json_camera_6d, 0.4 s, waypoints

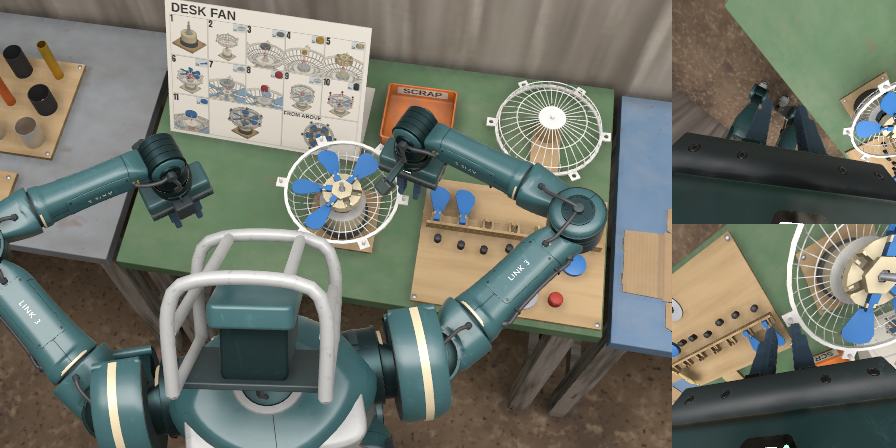R 139 -65 1595, 3 44 90, -91 -37 22, 18. L -264 -15 1509, 3 42 91, 88 -44 17, 29. Base. Camera 1574, -4 -43 -90
{"right": {"position": [0.139, -0.065, 1.595], "rotation": [-0.424, 0.818, -0.390, -0.905, -0.366, 0.215], "gripper": 0.018}, "left": {"position": [-0.264, -0.015, 1.509], "rotation": [-0.470, -0.793, 0.386, 0.882, -0.438, 0.174], "gripper": 0.029}, "base": [0.000, 0.000, 0.000]}

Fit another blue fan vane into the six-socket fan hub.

{"right": {"position": [0.249, -0.032, 1.661], "rotation": [-0.155, 0.979, -0.136, -0.984, -0.141, 0.111], "gripper": 0.018}, "left": {"position": [-0.264, -0.015, 1.510], "rotation": [-0.470, -0.794, 0.386, 0.882, -0.437, 0.175], "gripper": 0.029}, "base": [0.000, 0.000, 0.000]}
